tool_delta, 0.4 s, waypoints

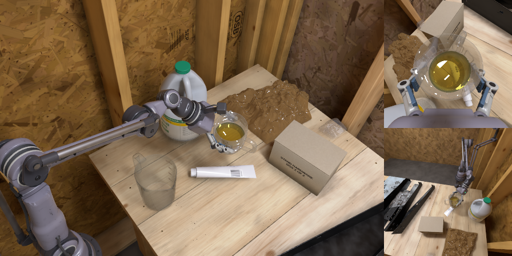R 126 802 630, 75 66 4, -17 25 -95, 91. Camera 983, 1 77 63, 100 -1 0

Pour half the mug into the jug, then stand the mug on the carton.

R497514458486510530490
